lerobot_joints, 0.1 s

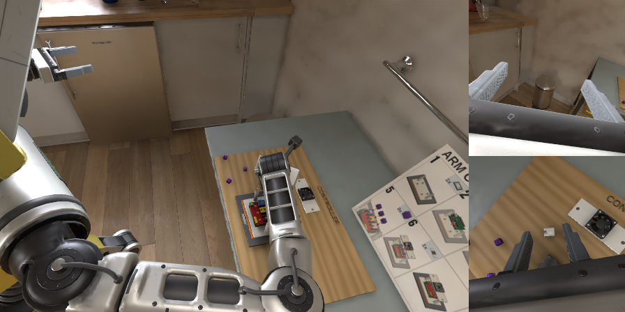R joints 85 53 -95 98 -115 49 34, 574 -216 83, 56 20 -80, 34 -94 0, 44. L joints -20 22 65 142 -102 64 -18, 339 413 254, 99 -8 -14, -9 -100 -3, 110. Torso joints 343. Base. Camera 112 -441 726, 49 43 -76, 71 -71 5
{"right_j1.pos": 84.7, "right_j2.pos": 53.0, "right_j3.pos": -95.5, "right_j4.pos": 98.1, "right_j5.pos": -114.8, "right_j6.pos": 48.7, "right_j7.pos": 34.5, "right_grip.pos": 40, "left_j1.pos": -20.2, "left_j2.pos": 22.4, "left_j3.pos": 64.8, "left_j4.pos": 142.5, "left_j5.pos": -102.4, "left_j6.pos": 64.3, "left_j7.pos": -18.4, "left_grip.pos": 100, "t1.pos": 343.3, "forward.pos": 0.0, "left.pos": 0.0, "turn_left.pos": 0.0}

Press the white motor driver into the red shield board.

{"right_j1.pos": 83.1, "right_j2.pos": 48.5, "right_j3.pos": -95.4, "right_j4.pos": 94.3, "right_j5.pos": -119.6, "right_j6.pos": 50.8, "right_j7.pos": 42.8, "right_grip.pos": 40, "left_j1.pos": -20.3, "left_j2.pos": 22.4, "left_j3.pos": 64.9, "left_j4.pos": 142.5, "left_j5.pos": -102.3, "left_j6.pos": 64.3, "left_j7.pos": -18.4, "left_grip.pos": 100, "t1.pos": 343.3, "forward.pos": -0.1, "left.pos": 0.0, "turn_left.pos": 0.0}
